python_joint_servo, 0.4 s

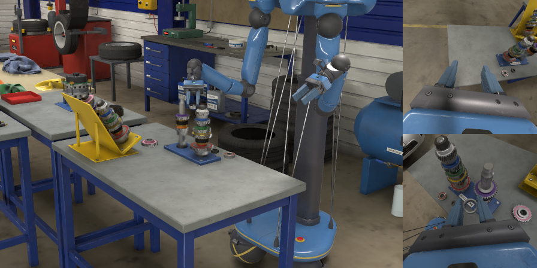R joints 17 4 117 43 -95 129, 526 -196 213, 49 55 -67, 75 -66 0, 34. L joints 49 2 142 51 -106 146, 427 366 332, 77 -24 -59, -29 -96 0, 55. Torso joints 705. Base. Camera 2038 1685 815, -61 -73 -30, -77 64 1
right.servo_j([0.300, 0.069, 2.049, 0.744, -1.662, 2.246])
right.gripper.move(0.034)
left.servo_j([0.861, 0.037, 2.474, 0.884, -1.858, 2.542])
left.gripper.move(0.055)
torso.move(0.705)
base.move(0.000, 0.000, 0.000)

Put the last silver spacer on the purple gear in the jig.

right.servo_j([0.245, 0.247, 2.058, 0.712, -1.734, 2.428])
right.gripper.move(0.000)
